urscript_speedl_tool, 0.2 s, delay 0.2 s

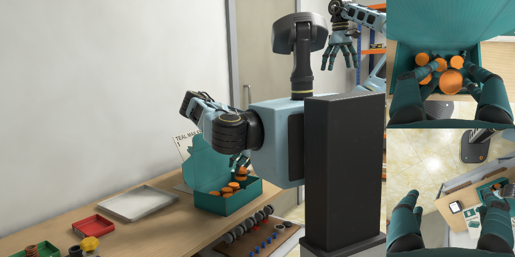R 572 67 1326, 0 100 0, -93 0 -38, 112, tips 19 -66 131, 19 66 131, -19 66 131, -19 -66 131. L 159 456 1352, -42 83 38, 67 0 74, 42, tips 19 29 131, 19 -29 131, -19 -30 131, -19 31 131. Base. Camera 607, -2 20 98, 100 7 0

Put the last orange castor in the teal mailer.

speedl(in_tool([0.000, -0.002, 0.001, 0.00, 0.00, 0.00]), a=5) # right
rq_move(0) # right
set_thumb([0.000, 0.000, 0.000]) # right
set_index([0.000, 0.000, 0.000]) # right
set_middle([0.000, 0.000, 0.000]) # right
set_ring([0.000, 0.000, 0.000]) # right
speedl(in_tool([-0.047, -0.001, 0.075, 0.00, 0.00, 0.00]), a=5) # left
rq_move(157) # left
set_thumb([0.000, 0.000, 0.000]) # left
set_index([0.000, 0.000, 0.000]) # left
set_middle([0.000, 0.000, 0.000]) # left
set_ring([0.000, -0.005, -0.005]) # left
set_base([0.000, 0.000, 0.00])
